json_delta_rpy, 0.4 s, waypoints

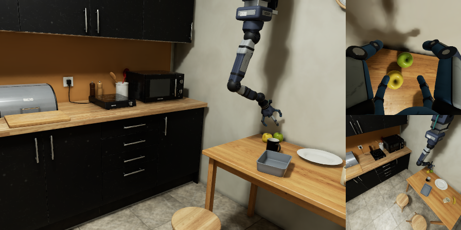R 302 -74 918, 65 -16 -74, -48 -85 -23, 116, tips 0 -67 147, 64 0 146, 0 65 146, -64 0 146. Base. Camera -1583 -1086 1431, 63 74 -25, 77 -64 5

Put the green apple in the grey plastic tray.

{"arm": {"position": {"x": 18.7, "y": -20.9, "z": -21.8}, "rotation": {"roll": 14.4, "pitch": 10.2, "yaw": -20.2}, "grip": 0.78, "thumb": {"thumb_x": 0.0, "thumb_y": 1.1, "thumb_z": -0.6}, "index": {"index_x": 2.4, "index_y": 0.0, "index_z": -0.4}, "middle": {"middle_x": 0.0, "middle_y": 2.4, "middle_z": -0.4}, "ring": {"ring_x": -2.4, "ring_y": 0.0, "ring_z": -0.4}}, "base": {"forward": 0.0, "left": 0.1, "turn_left": 0.0}}
